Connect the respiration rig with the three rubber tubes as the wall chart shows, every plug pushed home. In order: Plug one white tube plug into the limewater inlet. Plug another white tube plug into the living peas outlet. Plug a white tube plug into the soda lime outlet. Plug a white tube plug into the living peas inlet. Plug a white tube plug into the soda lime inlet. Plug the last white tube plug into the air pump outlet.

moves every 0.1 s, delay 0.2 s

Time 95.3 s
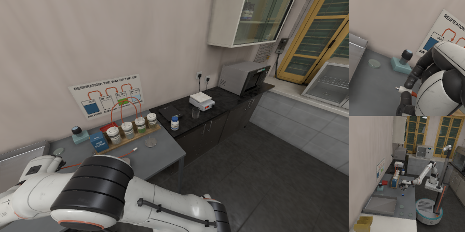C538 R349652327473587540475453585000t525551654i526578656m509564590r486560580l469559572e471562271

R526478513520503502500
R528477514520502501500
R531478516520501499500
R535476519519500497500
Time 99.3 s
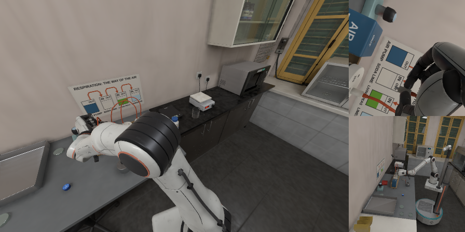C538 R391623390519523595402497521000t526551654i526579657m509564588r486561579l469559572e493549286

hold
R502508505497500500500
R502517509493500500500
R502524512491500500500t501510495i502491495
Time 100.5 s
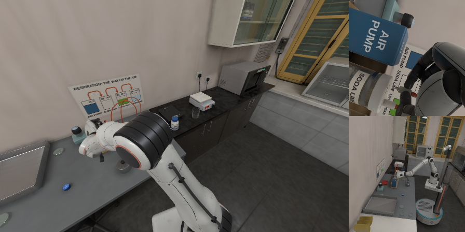C538 R392641396519537591402499520000t526551654i527579657m509564588r486562579l469560572e488553292

hold
hold
hold
hold
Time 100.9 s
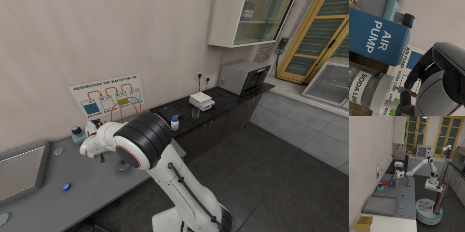C538 R392642396518537591402499520000t526551654i526579657m509564589r485561579l468559572e488553292

R502500499501500499500
R502502499502500499500
R502504499
R501504499
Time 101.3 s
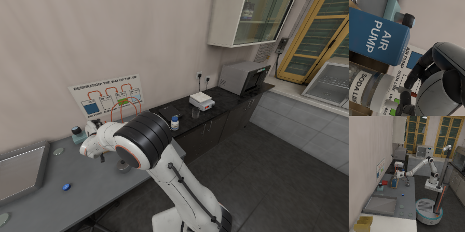C538 R392642396519536591402499520000t526551654i526579657m509564589r485561579l468559572e488553292

R501503499
R501503499
R502503499
R502503500t501510495i501491495
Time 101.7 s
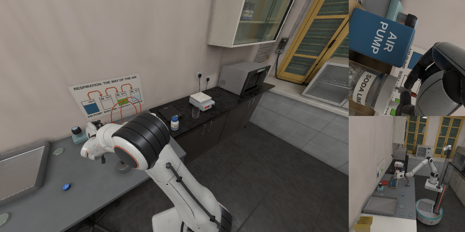C538 R392644396519535592402499520000t526551654i526579657m509564589r485561579l468559572e487554293

Rt501512494i502489494
Rt502514493i503487493
Rt502516492i503485492
Rt503518491i503484490
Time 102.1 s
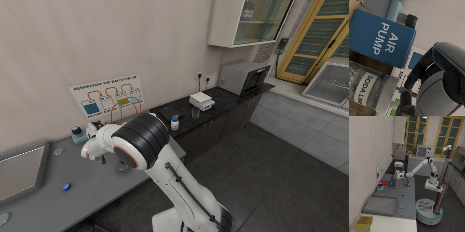C538 R392644396519535592402499520000t525551654i526578656m509564589r485561579l468559572e486554293

Rt503520490i503482489
hold
hold
R502502500499500500500
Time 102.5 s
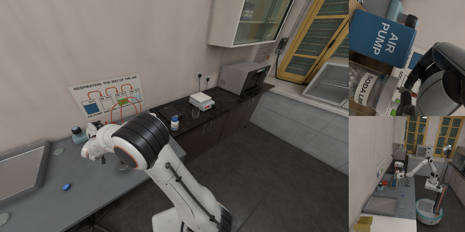C538 R392644396519535592402499520000t525551654i526578656m509564589r485561579l468559572e486554293

R502503501
R502504501499500501500
R502505500
hold
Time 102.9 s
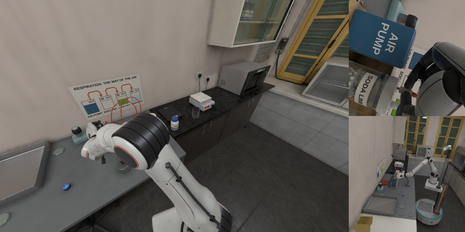C538 R392644396518536591402499520000t525551654i526578656m509564589r485561579l468559572e486554293

hold
hold
R502506501
R503508501
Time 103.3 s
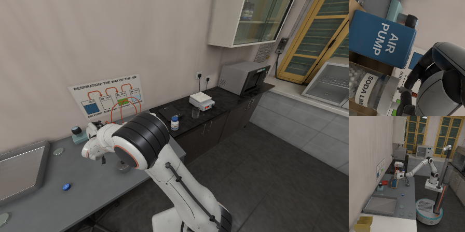C538 R392645396518536591402498520000t525551654i526578656m509564589r485561579l468559572e486554293

hold
hold
hold
R503509501
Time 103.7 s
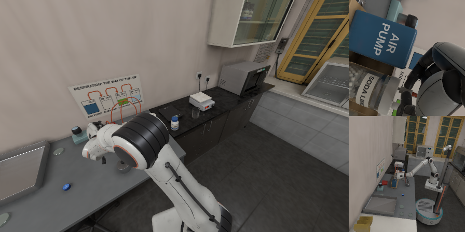C538 R392645397518536591402498520000t524552654i526578656m509564589r485561579l468559572e486555294

R503511501
hold
hold
hold
